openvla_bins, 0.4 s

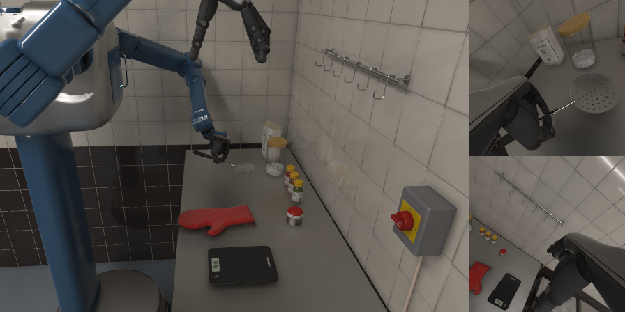R -18 -252 835, -2 91 42, 100 -2 9, 136, tips 21 -15 175, 30 148 177, 6 149 178, -18 150 173, -40 147 146. L -66 30 1685, -1 91 41, -48 35 -81, 0, tips 24 -55 154, 26 -78 156, 9 -62 95, -14 -59 85, -31 -58 77. Camera 804, 2 -91 -42

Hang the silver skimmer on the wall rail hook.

128 128 128 128 128 128 255 128 128 128 128 128 128 128 128 128 128 128 128 128 128 128 143 112 86 129 166 148 0 129 125 127 129 131 127 128 127 127 128 127 127 128 128 127
